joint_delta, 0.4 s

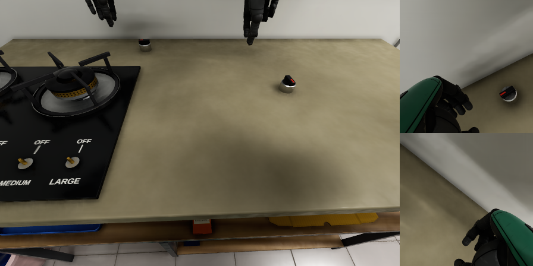R joints 124 36 -86 84 72 -78 48, 686 -126 115, 1 0 -100, 100 1 1, 12, tips 15 28 124, 15 66 125, 7 44 74, -10 40 66, -21 39 60. L joints 117 20 -71 40 59 -76 30, 797 235 114, 1 0 -100, -98 -21 0, 28, tips 15 -26 124, 21 -68 125, 4 -68 125, -12 -69 122, -27 -71 109. Torso joints 93. Base. Camera 235 5 288, 64 -3 -77, -2 -100 2

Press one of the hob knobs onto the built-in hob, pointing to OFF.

R503496500502499495505499t500500500i500500500m500500500r500500500l500499499 L498511502515502498503501t500500500i500500500m500500500r500500500l500500500 B534439498
